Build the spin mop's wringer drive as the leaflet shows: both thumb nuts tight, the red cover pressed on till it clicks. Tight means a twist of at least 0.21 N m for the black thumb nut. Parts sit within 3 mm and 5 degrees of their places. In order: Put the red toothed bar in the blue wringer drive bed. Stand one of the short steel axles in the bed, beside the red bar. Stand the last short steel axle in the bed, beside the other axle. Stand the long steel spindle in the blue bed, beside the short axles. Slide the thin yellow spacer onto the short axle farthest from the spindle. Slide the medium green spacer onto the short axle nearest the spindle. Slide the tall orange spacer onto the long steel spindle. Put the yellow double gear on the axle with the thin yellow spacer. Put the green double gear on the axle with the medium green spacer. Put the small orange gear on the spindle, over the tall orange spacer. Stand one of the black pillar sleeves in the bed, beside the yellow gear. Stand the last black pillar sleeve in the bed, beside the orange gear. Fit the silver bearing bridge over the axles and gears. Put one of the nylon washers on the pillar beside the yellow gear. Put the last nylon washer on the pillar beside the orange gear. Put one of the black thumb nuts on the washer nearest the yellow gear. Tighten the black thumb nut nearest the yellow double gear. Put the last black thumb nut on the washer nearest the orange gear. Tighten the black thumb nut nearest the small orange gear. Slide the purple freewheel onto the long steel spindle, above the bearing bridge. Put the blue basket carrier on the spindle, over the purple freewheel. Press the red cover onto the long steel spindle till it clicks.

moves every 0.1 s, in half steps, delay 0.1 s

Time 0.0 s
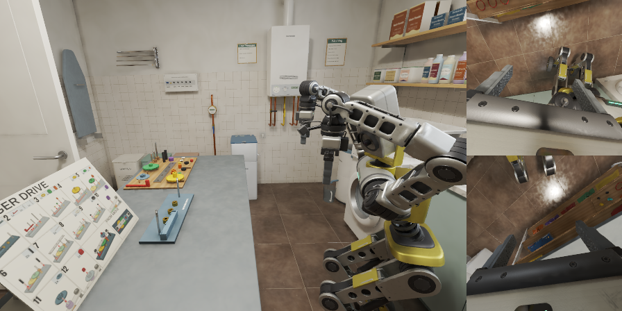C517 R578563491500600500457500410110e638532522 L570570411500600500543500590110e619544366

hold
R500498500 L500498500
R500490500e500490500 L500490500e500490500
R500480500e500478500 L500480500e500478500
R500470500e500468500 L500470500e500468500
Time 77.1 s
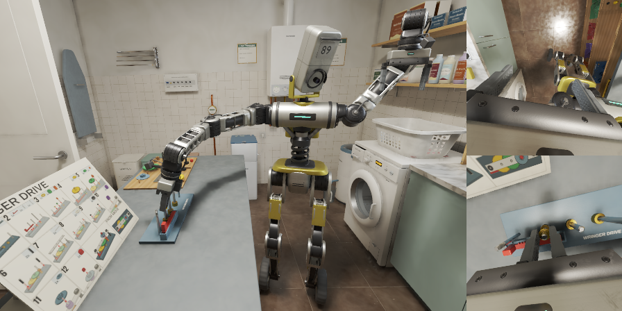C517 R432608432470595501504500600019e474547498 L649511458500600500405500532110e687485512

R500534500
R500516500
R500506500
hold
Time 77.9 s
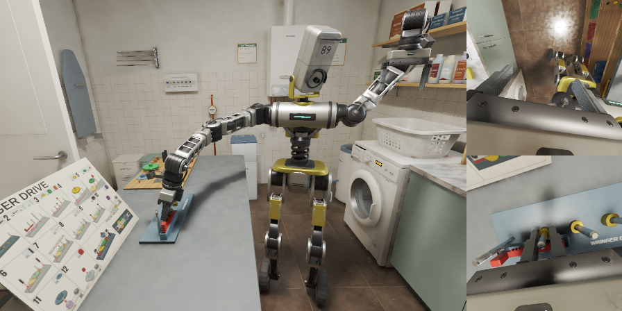C517 R432616432470595501504500600022e476550497 L649511458500600500405500532110e687485512

R500498500
hold
R500474500
R500432500
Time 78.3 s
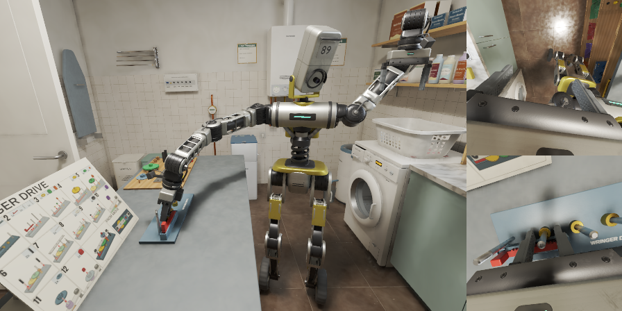C517 R432615432470596501504500600035e476550497 L649511458500600500405500532110e687485512

R499400506500496500500
R498392516501488497500
R494408539501476494500
R492432569500464493500
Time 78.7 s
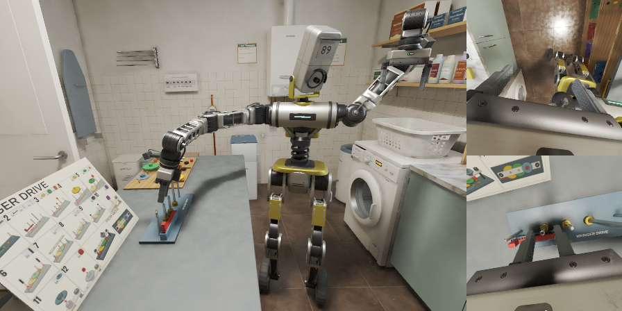C517 R432595434471596499498500600035e471542502 L649511458500600500405500532110e687485512

R492458594502456492500
R492476605502452492500e455488625
R490488606502450492500
R491496608505450492500
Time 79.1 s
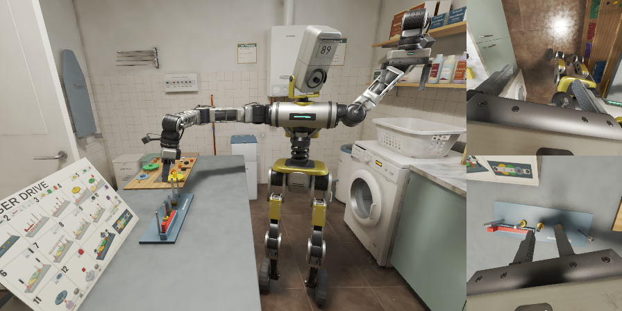C517 R430586454478597491466500594035e460537525 L649511458500600500405500532110e687485512

R491500611506450491500
R491500611506452491500
R491502611506452494500
R491502611506452494500
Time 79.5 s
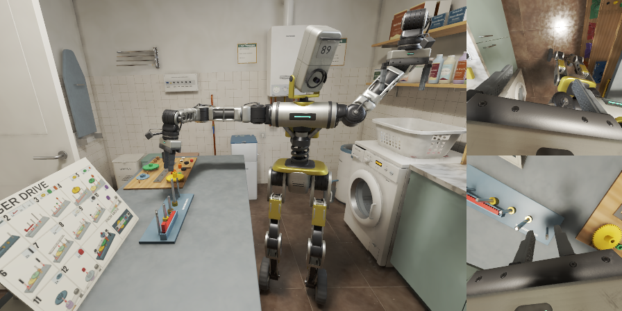C517 R428585478486598488434500576035e458538549 L649511458500600500405500532110e687485512

R491502611507452493500
R491502611508450495500
R491502611507450496500
R489500612507452496500e529512567
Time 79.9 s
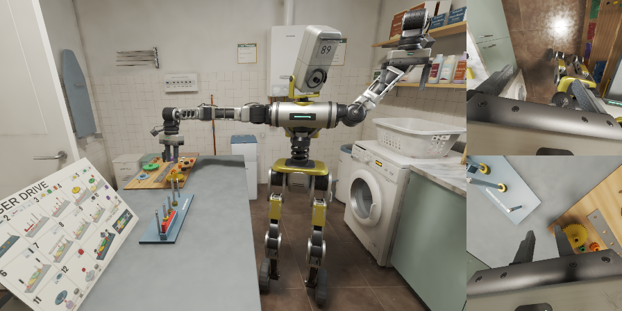C517 R427586502494599489412500547035e462540569 L649511458500600500405500532110e687485512

R489506612509452496500e532516560
R490514609511450498500e533516558
R489528605509452499500
R490544602509454499500
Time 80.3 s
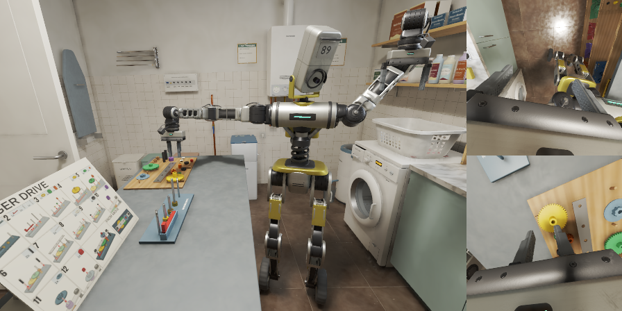C517 R424588525499600494401500513035e468543583 L649511458500600500405500532110e687485512

R491564589507458500500
R491582568506462501500
R493586545506472501500e510506512
R496578524503484501500e501508502
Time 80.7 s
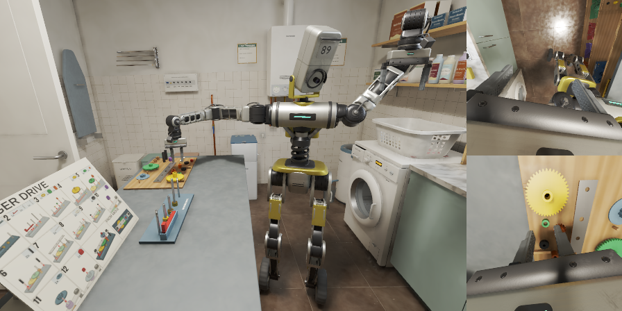C517 R423603543500600499401500483035e475543592 L649511458500600500405500532110e687485512

R498554508e499504498
R499524503e499502498
R500504500e500500500
Re500502500
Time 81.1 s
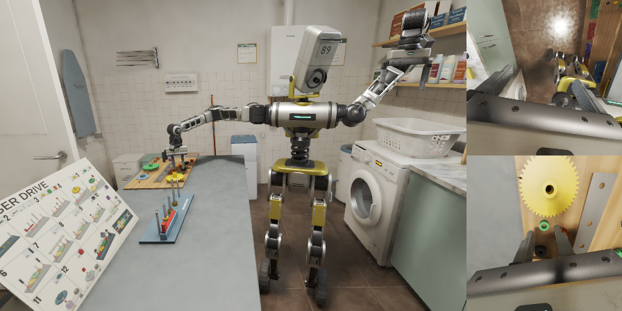C517 R422612545500600500402500479035e475544592 L649511458500600500405500532110e687485512

hold
hold
R500520500
R500538500
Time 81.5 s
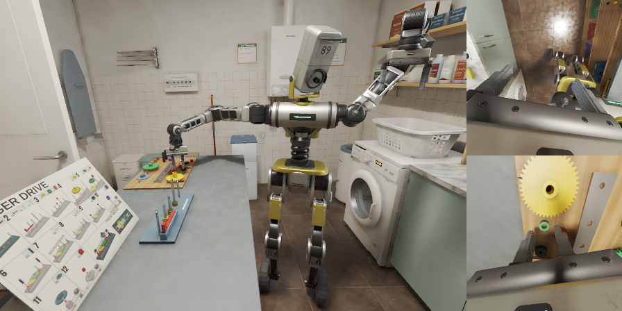C517 R422613545500600500402500479035e475544592 L649511458500600500405500532110e687485512

R500538500
R500530500
R500520500
R500512500
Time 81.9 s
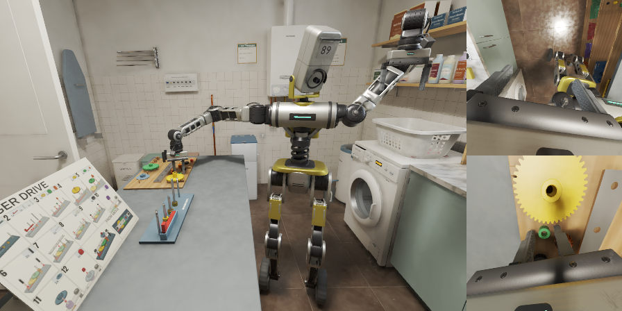C517 R422620545500600500402500479035e474544591 L649511458500600500405500532110e687485512

hold
hold
hold
R500500500500500500464
hold
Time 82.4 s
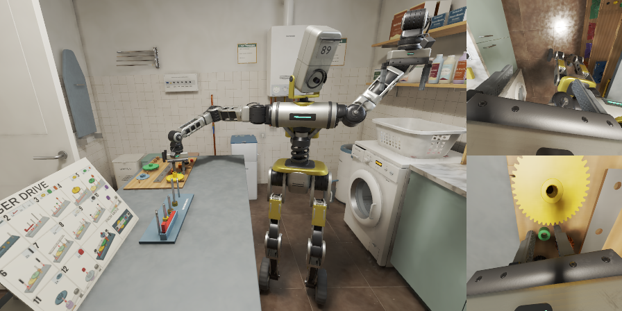C517 R422621545500600500402500479035e474544590 L649511458500600500405500532110e687485512

hold
hold
R500490500
R500472500
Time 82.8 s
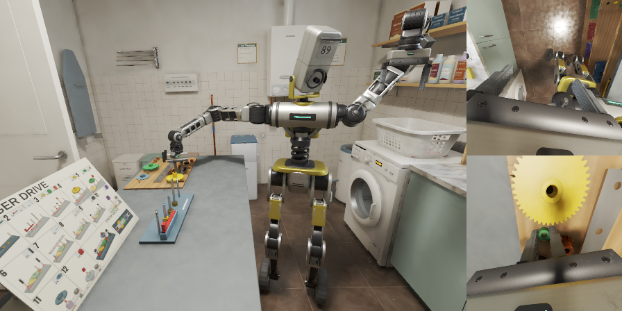C517 R422621545500600500402500479019e474544590 L649511458500600500405500532110e687485512

R500446500e510502512
R500420500e510502512
R501404494e503496505
R502398489502502499500e495492496
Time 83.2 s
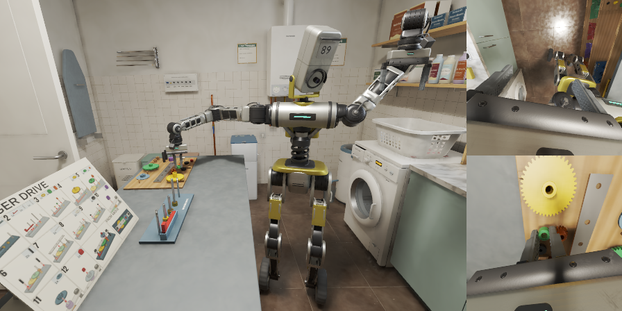C517 R422607545500600499402500479019e475544593 L649511458500600500405500532110e687485512

R504402473e490494488
R506410453502504499500
R508434431500506500500
R512468411500506500500
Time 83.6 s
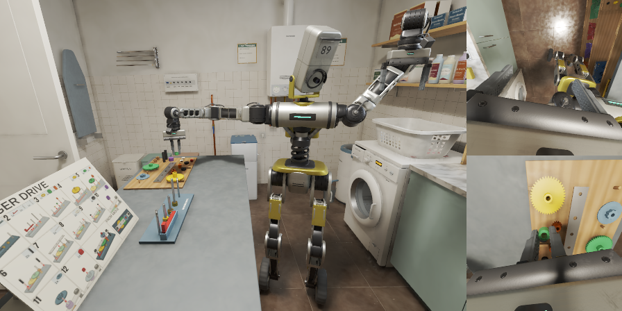C517 R423587537500600500402500481019e473543590 L649511458500600500405500532110e687485512

R513490399500506500500
R512498394500508500500
R512500394500508500500
R512500394500508500500
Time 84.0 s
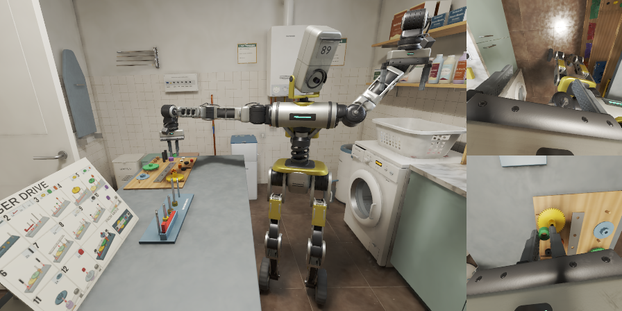C517 R426585516500600500401500487019e465541577 L649511458500600500405500532110e687485512

R512500394500508500500
R512500394498508501500
R512500394498508501500
R512500394500508500500e489490409 Le500500500
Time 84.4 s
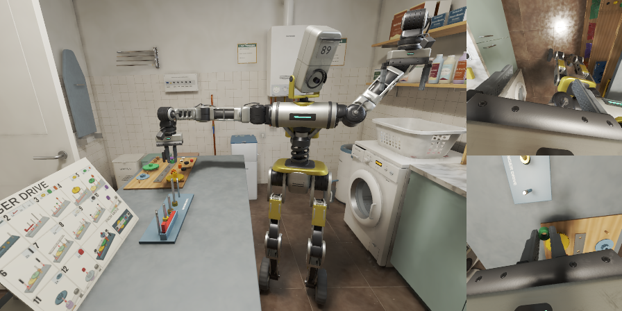C517 R428585493500600500400500493019e459540560 L649511458500600500405500532110e687485512

R514500396500508500500
R512498394498508501500
R514502396498508501500
R514502396498508501500
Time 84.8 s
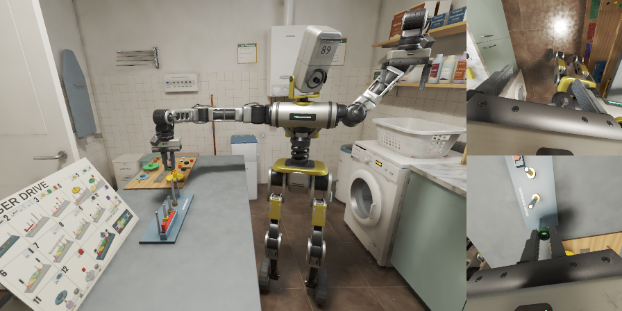C517 R431585470500600500400500499019e458538539 L649511458500600500405500532110e687485512

R512514401498508501500
R511536410500506500500
R507556434
R504566462499502503500
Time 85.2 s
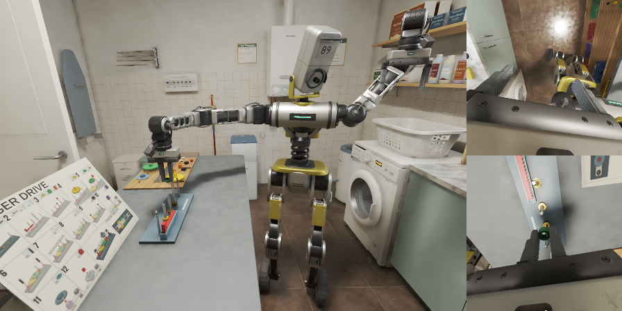C517 R434590450501600500400501504019e463538517 L649511458500600500405500532110e687485512

R500554488
R499528498
hold
hold
